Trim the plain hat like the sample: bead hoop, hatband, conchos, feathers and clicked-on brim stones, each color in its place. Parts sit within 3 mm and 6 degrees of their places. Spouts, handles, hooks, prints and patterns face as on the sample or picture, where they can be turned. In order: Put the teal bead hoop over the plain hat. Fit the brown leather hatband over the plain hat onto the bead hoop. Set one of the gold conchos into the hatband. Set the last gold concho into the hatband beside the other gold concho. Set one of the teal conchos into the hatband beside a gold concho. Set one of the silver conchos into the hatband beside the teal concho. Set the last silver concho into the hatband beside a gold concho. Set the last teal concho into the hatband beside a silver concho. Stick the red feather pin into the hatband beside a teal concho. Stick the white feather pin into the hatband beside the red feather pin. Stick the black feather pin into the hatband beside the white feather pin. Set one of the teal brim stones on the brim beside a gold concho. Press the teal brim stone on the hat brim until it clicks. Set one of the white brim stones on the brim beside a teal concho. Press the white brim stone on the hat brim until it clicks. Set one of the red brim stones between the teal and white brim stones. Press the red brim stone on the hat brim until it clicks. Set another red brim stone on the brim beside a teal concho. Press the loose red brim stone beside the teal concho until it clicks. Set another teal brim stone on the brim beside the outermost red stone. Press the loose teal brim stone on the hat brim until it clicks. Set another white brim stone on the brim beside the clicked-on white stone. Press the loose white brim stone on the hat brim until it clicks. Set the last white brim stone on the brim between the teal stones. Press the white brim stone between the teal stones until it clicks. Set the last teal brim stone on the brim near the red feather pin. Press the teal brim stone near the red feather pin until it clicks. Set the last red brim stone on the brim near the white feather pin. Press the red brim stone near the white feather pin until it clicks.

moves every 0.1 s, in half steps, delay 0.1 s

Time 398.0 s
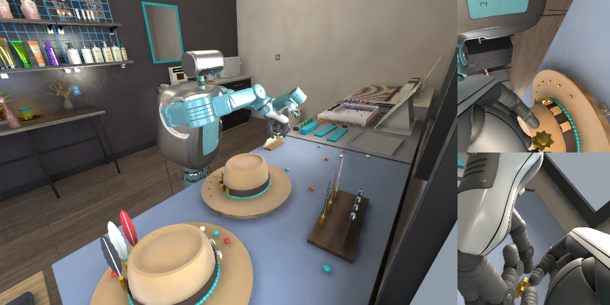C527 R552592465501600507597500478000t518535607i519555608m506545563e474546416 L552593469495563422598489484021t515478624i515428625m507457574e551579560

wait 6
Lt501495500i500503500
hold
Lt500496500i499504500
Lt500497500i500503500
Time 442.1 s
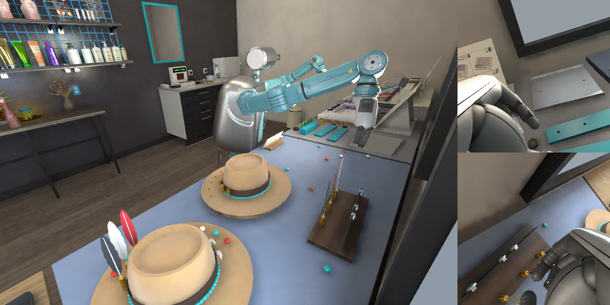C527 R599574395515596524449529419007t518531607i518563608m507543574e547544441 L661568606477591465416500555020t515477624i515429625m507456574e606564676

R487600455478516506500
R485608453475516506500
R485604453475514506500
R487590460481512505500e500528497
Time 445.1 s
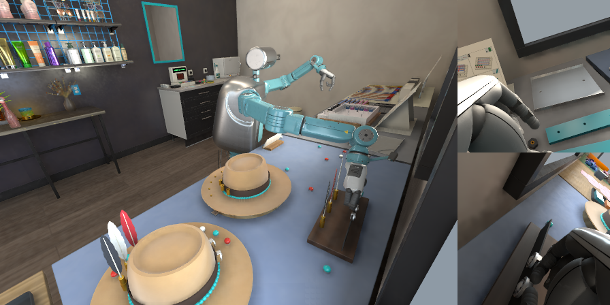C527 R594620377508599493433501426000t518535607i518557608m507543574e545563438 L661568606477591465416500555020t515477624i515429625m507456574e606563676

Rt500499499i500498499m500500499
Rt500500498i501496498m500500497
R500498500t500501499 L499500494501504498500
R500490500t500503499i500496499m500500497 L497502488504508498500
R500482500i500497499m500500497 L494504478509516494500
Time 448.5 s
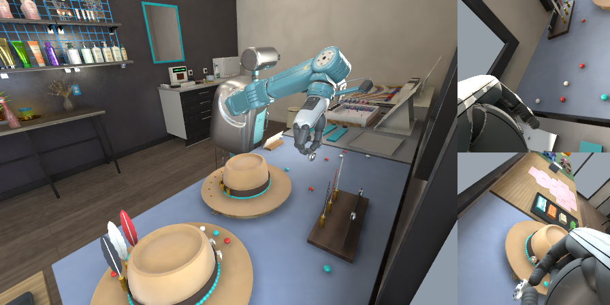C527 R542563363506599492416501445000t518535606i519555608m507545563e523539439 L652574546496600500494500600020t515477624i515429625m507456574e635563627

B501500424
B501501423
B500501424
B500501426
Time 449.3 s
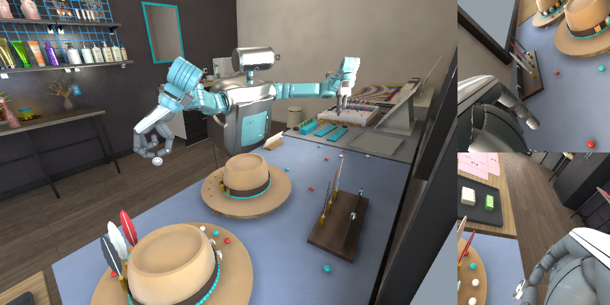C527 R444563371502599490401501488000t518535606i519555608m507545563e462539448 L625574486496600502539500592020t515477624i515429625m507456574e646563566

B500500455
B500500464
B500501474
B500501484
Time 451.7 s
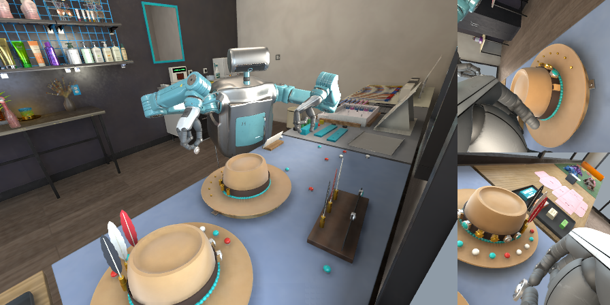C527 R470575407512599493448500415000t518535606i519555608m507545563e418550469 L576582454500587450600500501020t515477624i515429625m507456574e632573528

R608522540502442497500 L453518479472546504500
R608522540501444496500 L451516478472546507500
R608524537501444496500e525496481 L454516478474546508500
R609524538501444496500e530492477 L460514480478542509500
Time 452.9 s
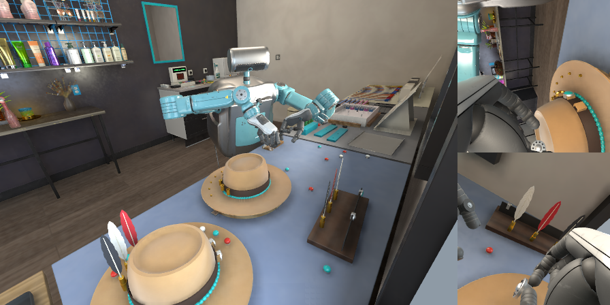C527 R538589433513598513563502422000t518534608i519554608m507545563e442550455 L557587446457564436583500445020t515477624i515429625m507456574e619583519

R563514520500468497500
R543508516500478497500
R529506512501486498500
R514502505
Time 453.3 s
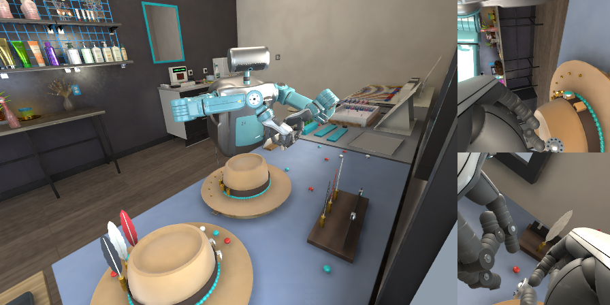C527 R550592437511598516578502437000t518534608i519554608m507545563e453552451 L557587446457564436583500445020t515477624i515429625m507456574e619584519

Rt501508495i501495497
R500500500
hold
hold
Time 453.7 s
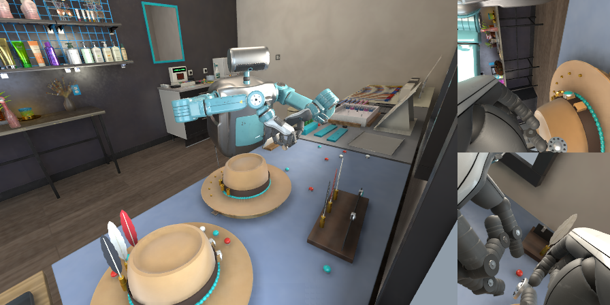C527 R551592437511598516579502439000t518534607i519554608m507545563e454552451 L557587446457564436583500445020t515477624i515429625m507456574e619584519

L498504496498502496500
L495508494494506491500
L492510491492510484500
L491514488492514481500
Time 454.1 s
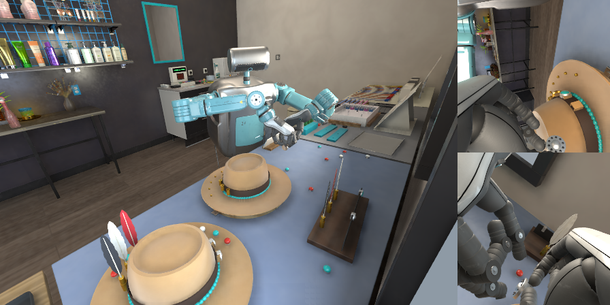C527 R551592437511598516579502439000t519535607i519555608m507545563e454552451 L556588445458564436582495442020t515477624i515429625m507456574e619583519

L491516486492512484500
L491518486492510487500
L491516486
L491512486
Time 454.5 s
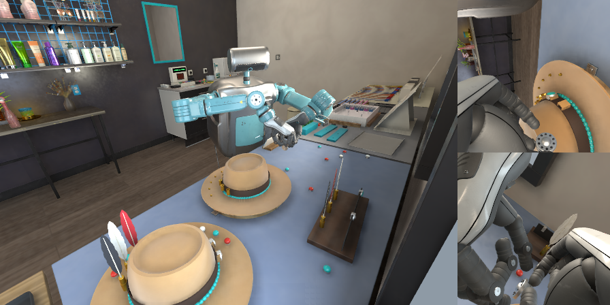C527 R551592437511598516579502439000t519535607i519555608m507545563e454552451 L554592442460565436575483436020t515477624i515429625m507456574e615580515

L494508491
hold
hold
hold
Lt500495500i500504500
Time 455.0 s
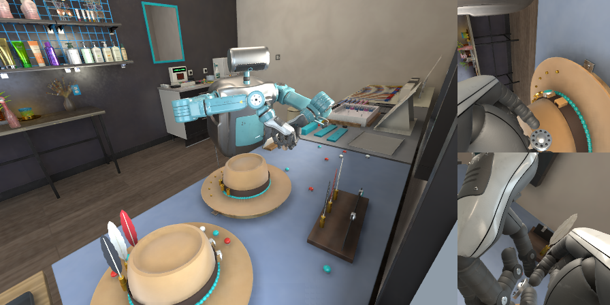C527 R551592437511598516579502439000t519535607i519555608m507545563e454552451 L553593440460565435575483436020t515477624i515429625m507456574e613580514

hold
Lt500495500i500504500
Lt500495500i500504500
Lt500496500i500504500
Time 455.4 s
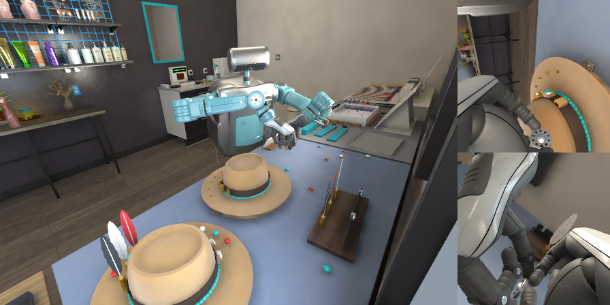C527 R551592437511598516579502439000t518535607i519555608m507545563e454552451 L553593440460565435575483437013t515472624i515433625m507456574e613580514

Lt500501500i500504500
Lt501495499i501505499
Lt501489497i502510497m500500497
Lt501483495i502514495
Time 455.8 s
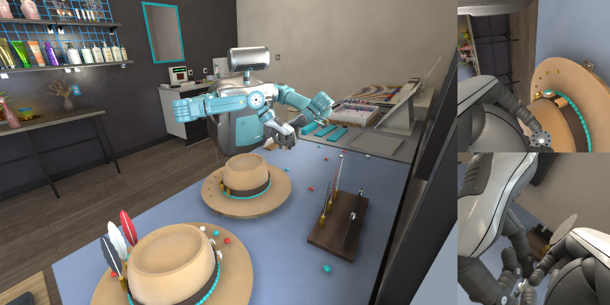C527 R551592437511598516579502439000t519535607i519555608m507545563e454552451 L553593440460565435575483436011t515472625i515435625m507456574e613580514

Lm500500497
Lt502484495i502514496m500500497
Rt500507496i501495498 Lm500500497
Lm500500497
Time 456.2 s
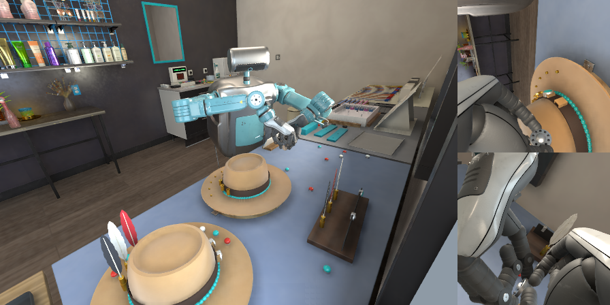C527 R551592437511598516579502439000t518535607i519555608m507545563e454552451 L553593440460565435575483437009t515470624i515435625m507456569e613580514

hold
Lt501485496m500500497
Rt500504498i500498499
Rt500500499i500499500 Li502515495m500500497
Rt500499500i500501500
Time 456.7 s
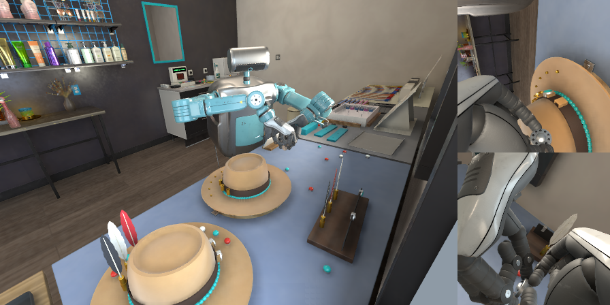C527 R551592437511598516579502439000t518535607i519554608m507545563e454552451 L553593440460565435575483437009t516470624i516435625m507456566e613580514

Rt500498500i500502500
Rt500497500i500503500 Lm500499499
Rt500495500i499508500m500499504
Rt500498500m500499507
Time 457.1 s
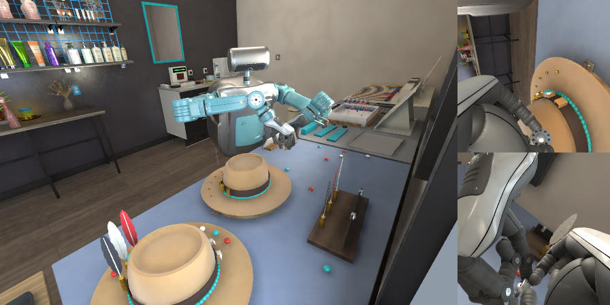C527 R551592437511598516579502439003t518533607i519556608m507545563e454552451 L553593440460565435575483436010t516470624i515435625m507456564e613580514

Rm500499507
Rm499500506
Rm499500504
R498492499 L502496507
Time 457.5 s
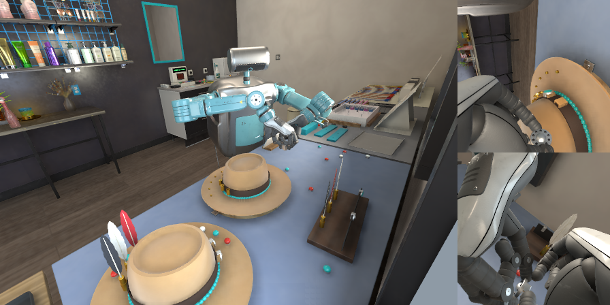C527 R551592437511598516579502439008t518531607i518563608m506543571e454552451 L553593440460565435575483437010t516470624i515435625m507455563e613580514

R498480496m500500502 L505488516498500499500
R490470493500502503500 L496498522497502498500
R479470491501510508500 L471522521495504496500
R464486491502520514500t499500499e492472507 L448548518492506494500
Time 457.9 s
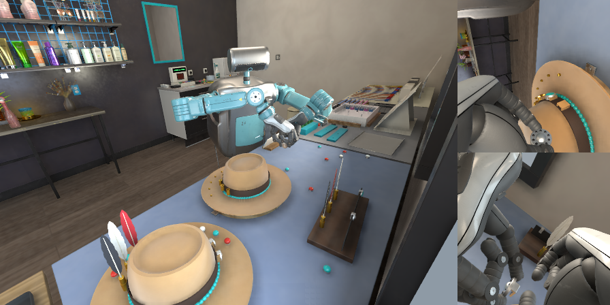C527 R551589437510598516579502438008t518531607i518563608m506543574e454551451 L553592443461565435575481436010t516470624i515435625m507455563e615581516

R453510492505528519500 L434564518489508494500
R449524494507530520500 L433564515489508494500e484534501
R456528494508526519500 L443558512489508494500
R466522495506520515500 L456544509492506494500
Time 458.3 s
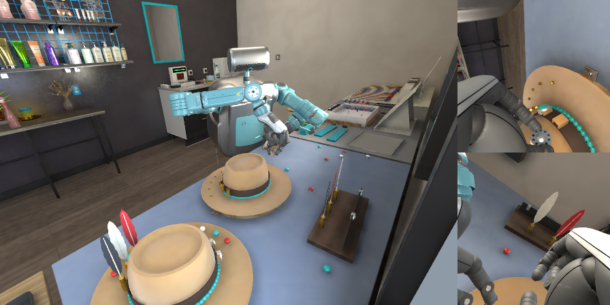C527 R541589435501598519565513425008t517531606i518563608m506543574e452547452 L541604447460562432571474434010t516470624i515435625m507455563e612588516

R477514497504514511500 L468530509495504496500
R487508498502508507500 L481518505
hold
R500502500
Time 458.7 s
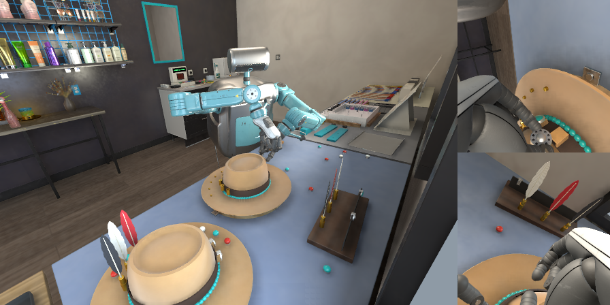C527 R535593434496597523555521419008t517531606i518563608m506543574e451547453 L534611448460560431568469433010t516470624i515435625m507455563e610592516

hold
hold
L498504496499500502500
L493506492499502502500
L492506491500502503500
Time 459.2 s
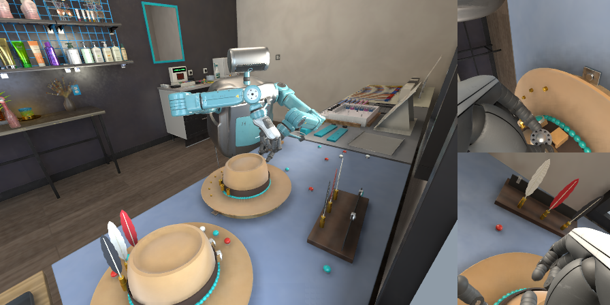C527 R535593434495597523555522419008t517531606i518563608m506543574e451547453 L533611448459560431568469434010t516470624i515435625m507455563e609592516

L492506491500502503500
L495506494
L496504495
L498504496501500498500
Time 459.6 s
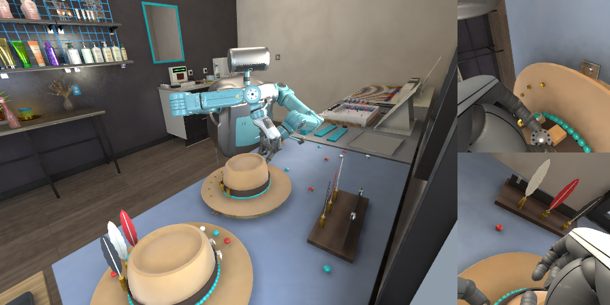C527 R535593434495597523555522419008t517531606i518563608m506543574e451547453 L532612446457559431568470432010t516470624i515435625m507455563e607593515

L498504499502500497500
L497504500502500497500
L496504502506500499500
L500506500513500510500
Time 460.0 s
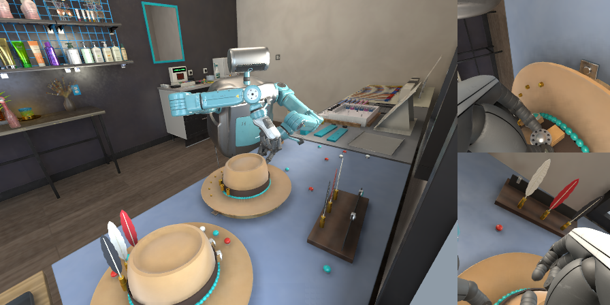C527 R536593434495597523555521419008t517531606i518563608m506543574e451547453 L531613446458560432567470432010t515470624i515436625m507455563e606592515

L504510498520500520500
L502508497516500515500
L501506498
hold
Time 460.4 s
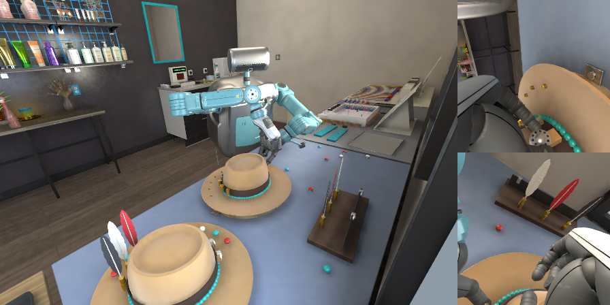C527 R536593434495597523555521419008t517531606i518563608m506543574e451547453 L531615446453563439569484430010t515470624i515436625m507455563e605594514

hold
L501504498505500504500t501483495i502516495
L502506497510500507500t502482494i503517495
L502510497513500510500
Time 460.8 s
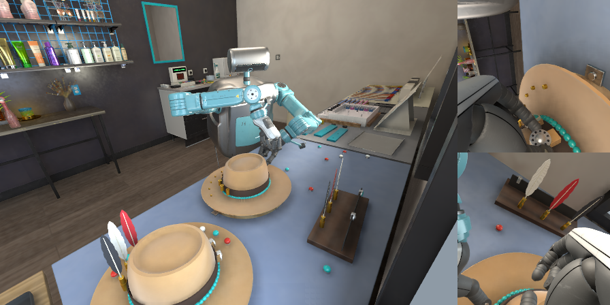C527 R535593434495597523555521419008t517531606i518563608m506543574e451547453 L531615446452564440569486429010t514470624i515436625m507455563e604594514

L505512496516500509500
L504512498514500508500
L501512498508500506500
L500512500506500505500
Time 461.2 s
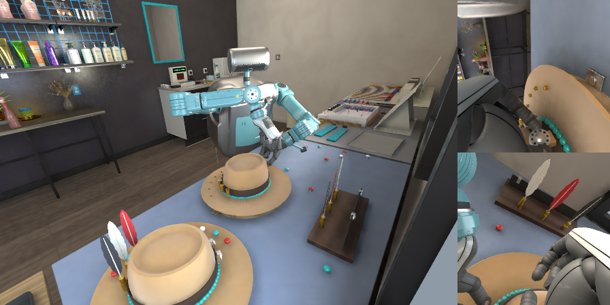C527 R535593434495597523555521419008t517531606i518563608m506543574e451547453 L532616446447566446570498428009t514469624i516435625m507455563e602595514

L500512500
hold
L500506500502500501500
hold
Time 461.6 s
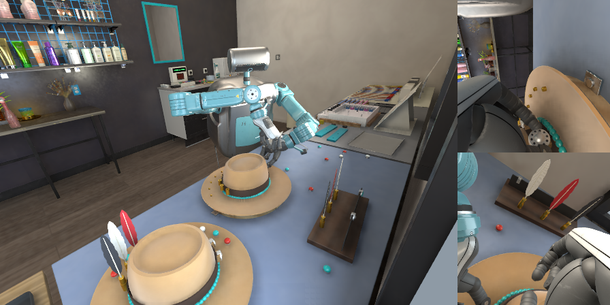C527 R535593434495597523555521419008t517531606i518563608m506543574e451547453 L532618446446566448570501428009t513469624i516435625m507455563e601595514

Lt505483495i502518494
Lt504487497i502514496
Lt501496499i501505499
L500506500t499500500i501499500
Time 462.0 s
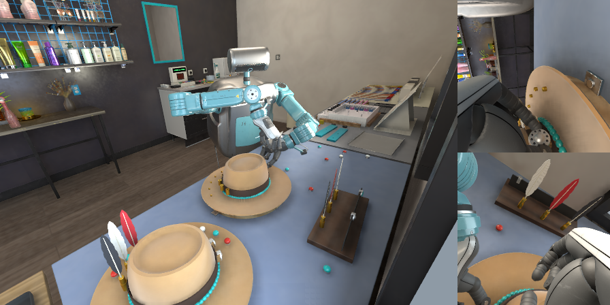C527 R535593434495597523555521419008t517531606i518563608m506543574e451547453 L532618446445566449570502429009t513469624i515435625m507455563e601596514

Lt500501500i500499500
Lt500501500i500498500
Lt501502500i500498500
Lt500504500i500496500
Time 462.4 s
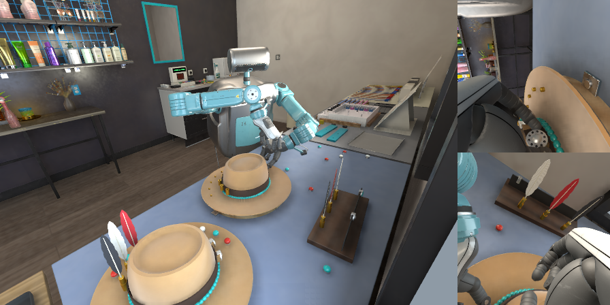C527 R535593434495597523555522419008t517531606i518563608m506543574e451547453 L532618446445566449570502429012t513471624i516433626m507455563e601596514

Li500498500
Lt501503500m500501504
Lt502502500m500502507
Li499500500m500502508
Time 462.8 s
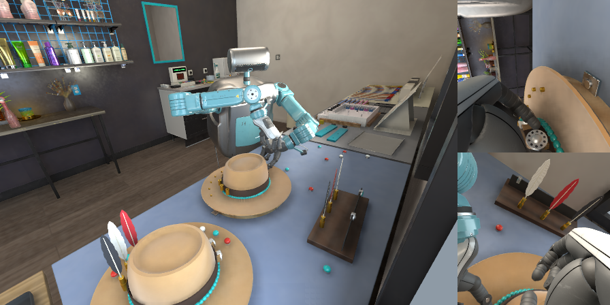C527 R535593434495597523555521419008t517531606i518563608m506543574e451547453 L532618446445566449570502428017t513475624i516430626m507455564e601596514

L505492504m499500506
L510482510m499499504
L518474516m500500502
L521472521m500500502
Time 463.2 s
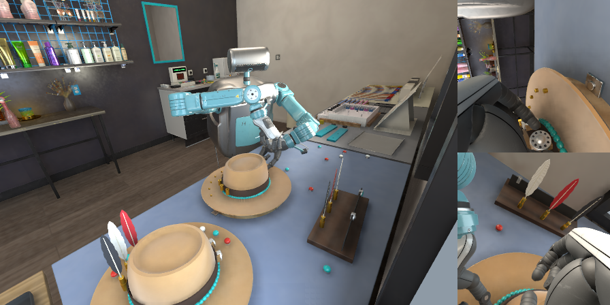C527 R535593434495597523555521419008t517531606i518563608m506543574e451547453 L533617447445566449570502428018t514476624i515430626m506457573e602596514

L521474519m500500501
L516480515
hold
hold
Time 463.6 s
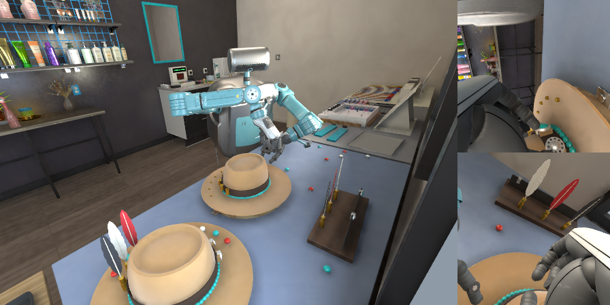C527 R535593434495597523555521419008t517531606i518563608m506543574e451547453 L537611450446566448570502429018t514476624i515430626m506457574e607595517

L500500500
Le503492500
hold
hold
